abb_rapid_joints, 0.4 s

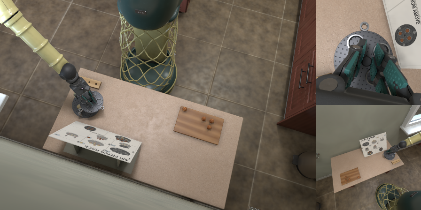R joints 124 43 23 122 75 14 24, 654 -206 132, 28 39 -88, 81 -59 -1, 19. Torso joints 814. Camera 1051 211 1442, -32 -3 -95, -18 98 3
MoveAbsJ [123.9,43.0,22.5,121.8,75.3,14.2,24.2], vmax, fine, tool0;
g_MoveTo 19.1;
Set_torso [813.9];

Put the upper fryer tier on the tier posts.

MoveAbsJ [124.0,45.8,22.7,119.1,104.1,16.1,-16.4], vmax, fine, tool0;
g_MoveTo 8.8;
